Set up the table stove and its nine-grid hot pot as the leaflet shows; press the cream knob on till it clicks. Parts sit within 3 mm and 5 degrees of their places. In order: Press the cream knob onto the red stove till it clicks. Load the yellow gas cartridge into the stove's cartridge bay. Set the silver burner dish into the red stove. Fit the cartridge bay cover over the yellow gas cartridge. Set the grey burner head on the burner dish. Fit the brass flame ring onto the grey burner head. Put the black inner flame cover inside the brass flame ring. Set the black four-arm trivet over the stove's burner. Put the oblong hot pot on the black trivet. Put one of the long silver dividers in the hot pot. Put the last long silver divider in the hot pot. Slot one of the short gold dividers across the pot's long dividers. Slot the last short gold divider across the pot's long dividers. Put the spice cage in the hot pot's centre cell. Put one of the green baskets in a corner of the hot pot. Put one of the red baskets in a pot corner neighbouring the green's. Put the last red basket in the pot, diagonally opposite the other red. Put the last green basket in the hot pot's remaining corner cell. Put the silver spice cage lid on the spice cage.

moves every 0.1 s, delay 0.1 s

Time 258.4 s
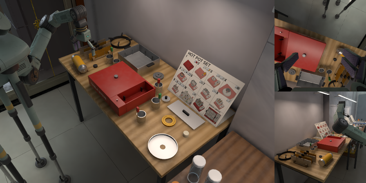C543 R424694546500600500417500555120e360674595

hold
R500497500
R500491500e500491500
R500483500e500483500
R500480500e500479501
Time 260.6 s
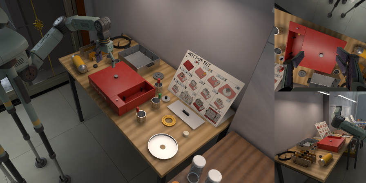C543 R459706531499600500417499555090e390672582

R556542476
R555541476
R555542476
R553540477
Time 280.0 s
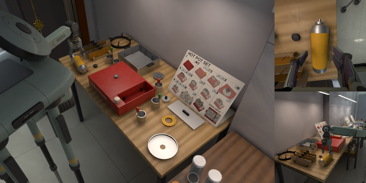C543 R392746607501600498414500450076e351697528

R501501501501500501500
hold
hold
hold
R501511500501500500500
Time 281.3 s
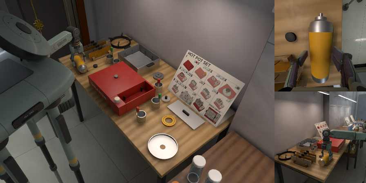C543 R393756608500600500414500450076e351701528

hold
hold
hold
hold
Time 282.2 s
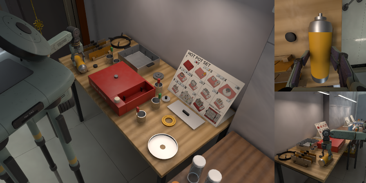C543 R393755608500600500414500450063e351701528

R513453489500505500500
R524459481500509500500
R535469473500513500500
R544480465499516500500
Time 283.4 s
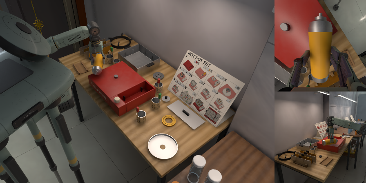C543 R438731572500600501400500507063e359688531

R553499459499519500500
R553498458500520499500
R553498458500520499500
R553498458500520499500
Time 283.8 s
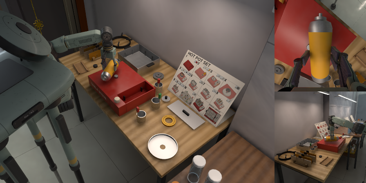C543 R460731555499600500406499534063e373687538

R553499458500519500500
R553499458500520500500
R552499458500520500500
R549499461499519499500
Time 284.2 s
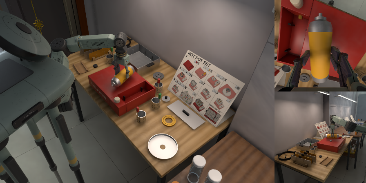C543 R481731538499600501419499559063e393685543

R545501465500517499500
R536504472500513499500
R525505480500509500500
R513504489
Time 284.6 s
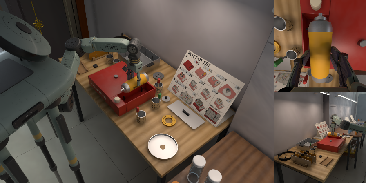C543 R500732523500600501436499577063e413685543

hold
R500500500500500499500
hold
hold
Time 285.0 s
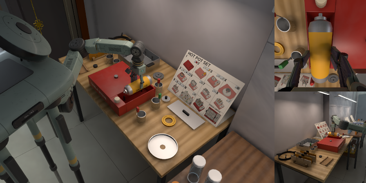C543 R503733520500600500439500579063e417686543

R499504501
R499509501
R499514501500501500500
R500515501
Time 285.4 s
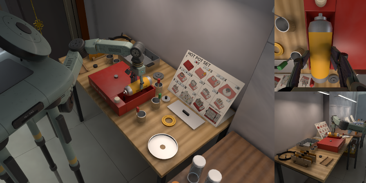C543 R503735520500600500439500580063e416687543

R500515500
R500515500
R500515500
R500515500
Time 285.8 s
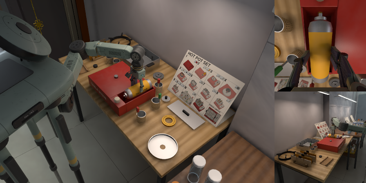C543 R503742521500600501440500580063e416690544

R500515500
R500514500
R499512500
R499509500
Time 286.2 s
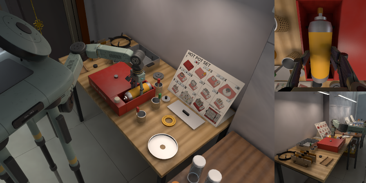C543 R503748521500600500440500580063e416693545

R500504500
hold
hold
R500501500500500500510
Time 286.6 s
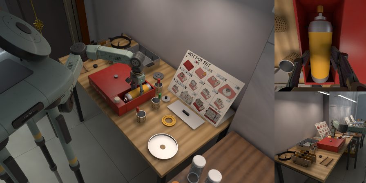C543 R503751520500600501440500580063e416694545

hold
R500495500
R500484500
R501471498500499499496
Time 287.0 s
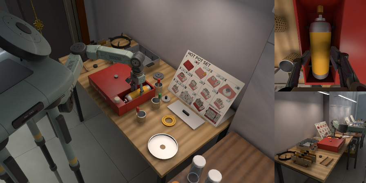C543 R503751520500600501440499580067e416694545

R503462495500496499493
R507466487500492500460
R514477478500487501460
R521493467500481501460
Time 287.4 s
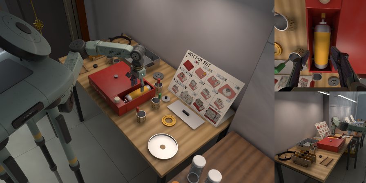C543 R504738518501600501436500576064e418688543

R528505456500474500465
R532513449500469500500
R534516446500467500500
R534517446499467499500
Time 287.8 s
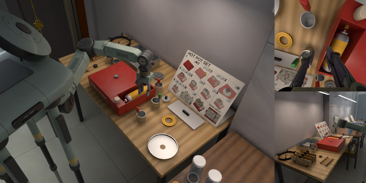C543 R515738502500600501414499551032e433683538

R533517446499467499500
R534517445500467499500
R534518445500467499500
R534518446500467499500
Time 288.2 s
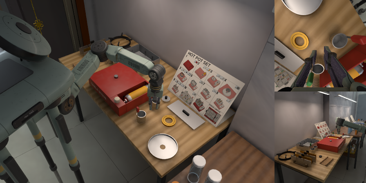C543 R529745479499600501400499506022e453682528

R534518445499467499500
R534517446500468499500
R533518448500468499500
R528518456500473499500
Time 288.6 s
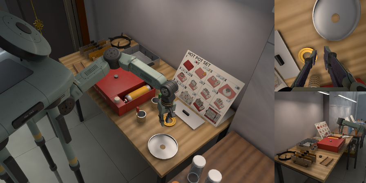C543 R542752457499600500408499461022e471684512

R521517467499479499500
R513513480499487499500
R506507492
R501502498500499499500
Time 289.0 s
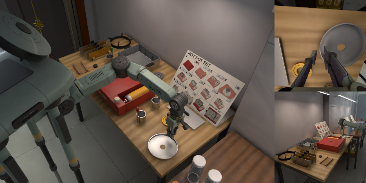C543 R551759443499600500424499435022e482688499

R500500501
hold
hold
hold
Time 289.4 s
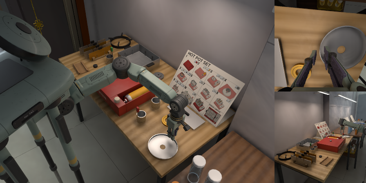C543 R552759442500600500425500434022e482688499

R500508500
R500515500
R499516500
R500511500
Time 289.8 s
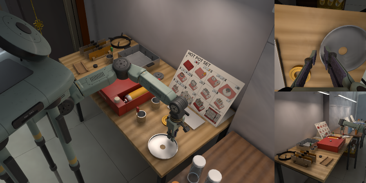C543 R552763442500600500425500434022e482690499

R500506500
hold
hold
R500500500500500500478
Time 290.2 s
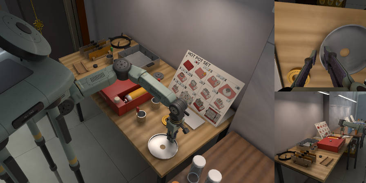C543 R552765442500600500425500434022e482691499

hold
hold
hold
hold
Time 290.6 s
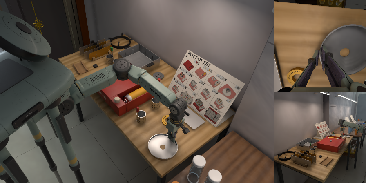C543 R552765442500600500425500434006e482691499

hold
hold
hold
R500485500
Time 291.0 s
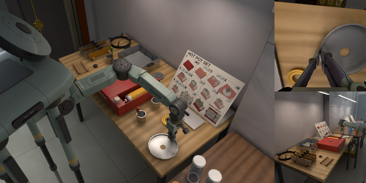C543 R552765442500600500425500434005e482691499

R500469500
R499449501
R497440503500500500500
R492437511500501500500
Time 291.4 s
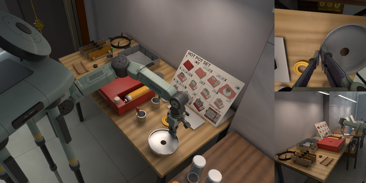C543 R551751443500600500425500434005e481686499

R486444520500502500500e484482515
R477458533500503500500e476488528
R469473543500504501500
R463486552500505501500
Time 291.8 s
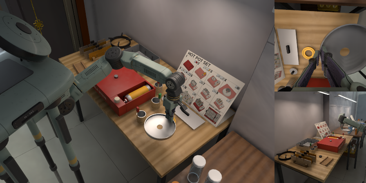C543 R544730452502600500423501437005e474677505

R460494558500505501500
R459500559500505501500
R458501559500506502500
R457501560500506502500
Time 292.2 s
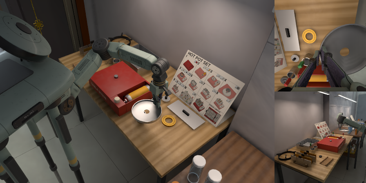C543 R528728475502600500418502442005e455674523

R458500558500506501500
R458501558500505501500
R458501559500505501500
R458501560500506501500
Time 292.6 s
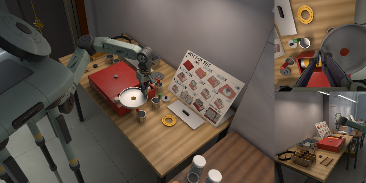C543 R511727499501600500414501449005e432677536

R458501560500506501500
R458501559500506501500e445505508
R458503559500505501500
R461508554500505501500
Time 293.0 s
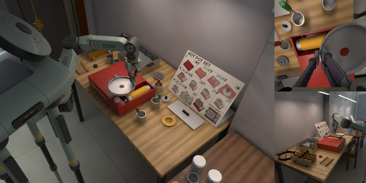C543 R494728523501600500410501457005e409681542

R465515548500505501500
R475521535
R486523520
R495516508501501501500
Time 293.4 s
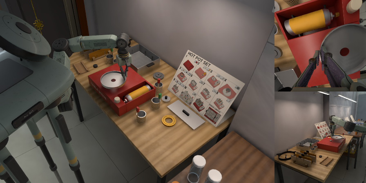C543 R482734540501600500408500462005e393686543

R499507502
R500501500500500500500
hold
B501501500
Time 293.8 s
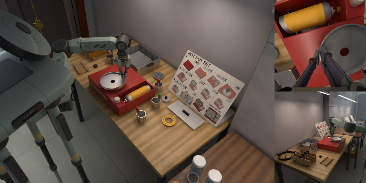C543 R481737542500600500407500462005e391688543

B509504500
B523509500
B536515500
B541517500
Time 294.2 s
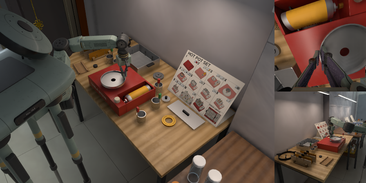C543 R482737547500600501407501462005e392688547

B536515500
B523509500
hold
hold
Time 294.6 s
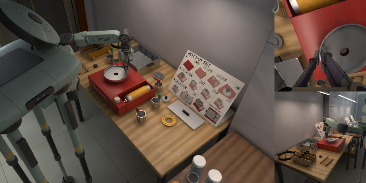C543 R485737562500600500407500462005e395688562

hold
hold
hold
hold
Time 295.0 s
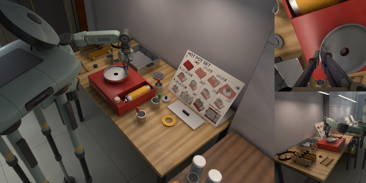C543 R485737561500600500407500462005e395688562

hold
R500505501499500501500
R500511501499500502500
R500514501
R500512500
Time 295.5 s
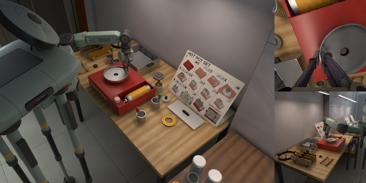C543 R485739561499600499407499462005e395689562

R499509500
R500507500
R500504500
R500502500
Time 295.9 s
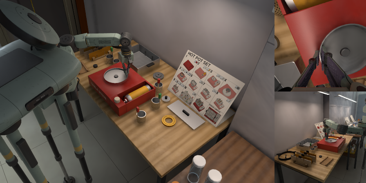C543 R484743561499600499407499462005e395691563

hold
hold
R500500500500500500510
R500500500500500500508
hold
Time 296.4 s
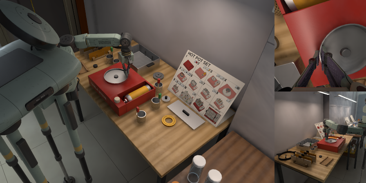C543 R485744561499600499407499462006e395691563

hold
R500493500
R500481499
R504470496500500500514
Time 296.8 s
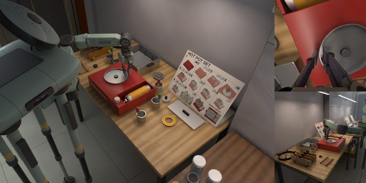C543 R484743561499600499407499462014e395691563

R511466492500499500500
R521472484500498500500
R532487476500497500500
R542500467500497500500
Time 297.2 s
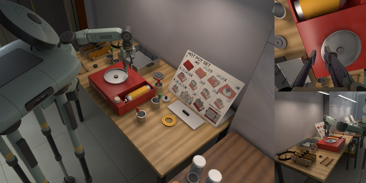C543 R489731558499600499408499461028e400684562

R549508462500496500500
R554511457500496500500
R555510457500496500500
R556508455500496499500
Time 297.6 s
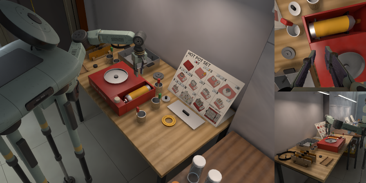C543 R508733543498600499410498456028e421682561

R556505455500495499500
R556505456501495499500
R555507457501496499500
R556512456500496498500
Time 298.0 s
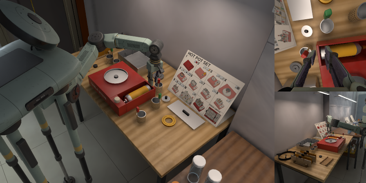C543 R530735525498600499413498450028e446682553

R555516458500496498500
R554521459500495498500
R552525460500495499500
R552528460500496499500
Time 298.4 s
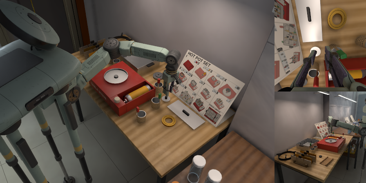C543 R553741507499600499416499445028e469686539

R549529462501497499500
R542527468501497498500
R531523477501497498500
R518516488
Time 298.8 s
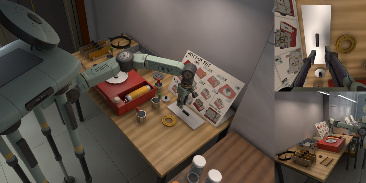C543 R572752491499600500419499441028e487694518

R509509495
R503504500
hold
hold
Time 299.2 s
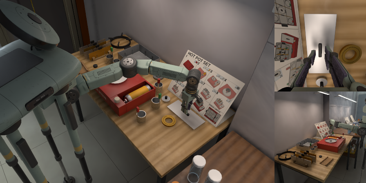C543 R577757488500600500420500440028e490697512

hold
R500507500
R499514500
R499516501
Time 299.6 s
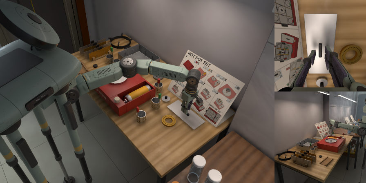C543 R577757488500600500420500440028e490697512

R500511501
R500506500
hold
hold
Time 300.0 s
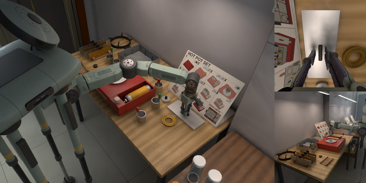C543 R577762488500600500420500440028e490700513

R500500500500500500472
hold
hold
hold
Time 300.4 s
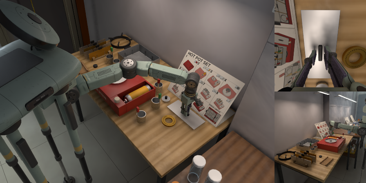C543 R577763488500600500420500440020e490700513

hold
hold
hold
hold
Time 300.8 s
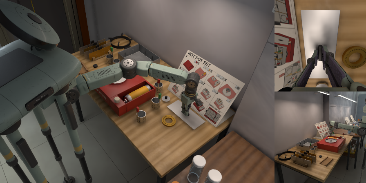C543 R577763488500600500420500440012e490700513

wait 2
R500486500
R500469500
R500450500
R498439501500499500500
